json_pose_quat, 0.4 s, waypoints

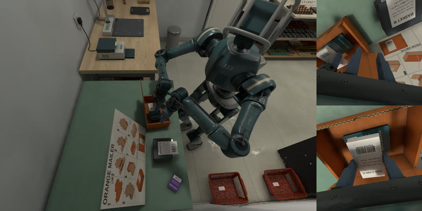R 469 -27 102, 20 -4 -98, 18 98 -1, 55. L 483 125 199, 25 -5 -97, 81 56 18, 32. Base. Camera 680 446 901, -24 -49 -84, -93 36 5
{"right": {"position": [0.469, -0.027, 0.102], "rotation": [0.102, 0.090, 0.991, -0.012], "gripper": 0.055}, "left": {"position": [0.483, 0.125, 0.199], "rotation": [0.122, 0.467, 0.875, 0.039], "gripper": 0.032}, "base": [0.000, 0.000, 0.000]}

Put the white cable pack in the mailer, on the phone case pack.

{"right": {"position": [0.468, -0.025, 0.050], "rotation": [0.101, 0.090, 0.991, -0.014], "gripper": 0.052}}
